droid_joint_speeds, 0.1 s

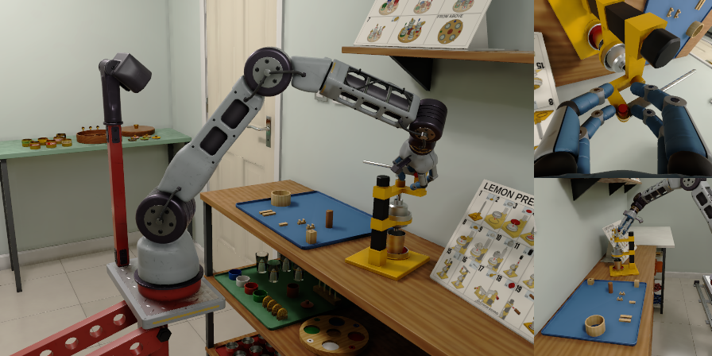R joints 34 30 82 48 71 -147, 922 -205 1088, 44 55 -71, -23 84 50, 22, tips 18 -20 147, 18 18 147, -18 19 146, -18 -19 146. Torso joints 346. Base. Camera -99 -1177 1449, 49 83 -26, 87 -50 1

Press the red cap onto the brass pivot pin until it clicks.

[0.02, -0.01, 0.00, -0.01, 0.02, 0.00, 0.79, 0.000, 0.000, 0.000, 0.000, 0.000, 0.000, 0.000, 0.000, 0.000, 0.000, 0.000, 0.000, 0.000, 0.000, 0.000, 0.00]
